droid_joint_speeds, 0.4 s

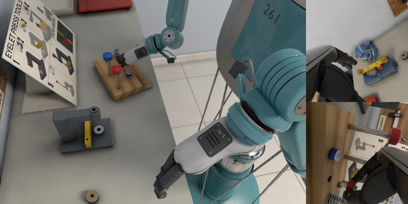R joints -6 59 -56 101 -45 -67 59, 297 -453 87, 26 -78 -57, 95 31 0, 8, tips 15 29 124, 16 60 125, 6 44 67. L joints 17 -2 -22 134 -10 -115 16, 389 129 340, 0 0 -100, -100 0 0, 96, tips 15 12 123, 21 -106 124, 4 -106 125. Torso joints 491. Base. Camera 535 249 761, -29 -54 -79, -90 44 3

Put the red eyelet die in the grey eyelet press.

[0.00, 0.01, 0.00, 0.02, 0.01, 0.00, 0.00, 1.00, 0.000, 0.000, 0.000, 0.000, 0.000, 0.000, 0.000, 0.000, -0.006, 0.00, 0.00, 0.00, 0.00, 0.00, 0.00, 0.00, 0.00, 0.000, 0.000, 0.000, 0.000, 0.000, 0.000, 0.000, 0.000, 0.000, 0.000, 0.000, 0.000, 0.000]
